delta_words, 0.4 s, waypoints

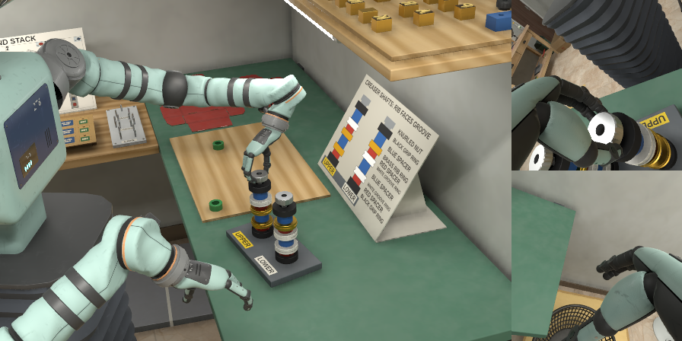R -105 708 843, 4 94 34, 99 0 -12, 81, tips 13 -10 103, 18 89 104, 3 90 105. L -40 778 1370, 0 100 0, 68 0 73, 33, tips 13 -14 104, 20 -59 105, 6 -61 105. Base. Camera 1765, -3 49 87, 100 6 0

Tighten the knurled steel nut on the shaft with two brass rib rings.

R right 1 tipnear 1t500500500 L right 2 near 1 ccw 17 open 3t500502500i500498500m500498500 B500500500
